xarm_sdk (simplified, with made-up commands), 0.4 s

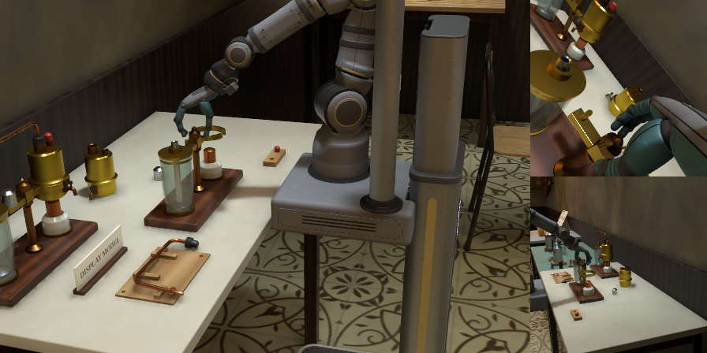R 394 58 173, 2 3 -100, 98 21 3, 38, tips 13 14 104, 20 65 105, 5 65 105. Base. Camera -230 1491 733, 28 -87 -40, -96 -29 -3
arm.set_servo_cartesian([393.6, 58.5, 172.8, 178.3, -1.6, 102.4])
arm.set_gripper_position(404)
arm.move_thumb(12.9, 13.8, 104.3)
arm.move_index(19.7, 64.8, 105.2)
arm.move_middle(5.1, 64.7, 105.2)
base.move(0.0, 0.0, 0.0)

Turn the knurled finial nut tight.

arm.set_servo_cartesian([393.6, 56.8, 173.2, 178.7, -1.5, 131.5])
arm.set_gripper_position(403)
arm.move_thumb(13.0, 13.9, 104.3)
arm.move_index(19.6, 64.7, 105.2)
arm.move_middle(5.0, 64.1, 105.2)
base.move(-0.1, -0.1, 0.0)
